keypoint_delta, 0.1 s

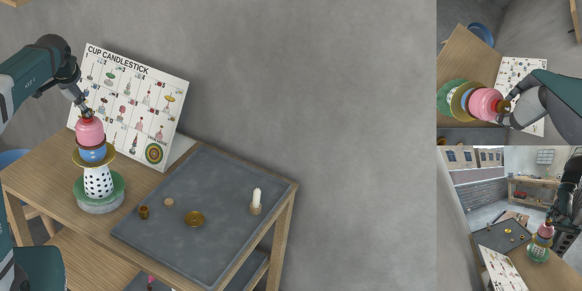R -324 799 1095, 42 91 -4, -42 24 87, 16, tips 15 25 124, 15 68 126, 7 44 74. Base. Camera 1121, 2 64 77, 100 -3 0

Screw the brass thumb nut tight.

R534493522422518468449510446t501511497i501487497m500500498 B500500500
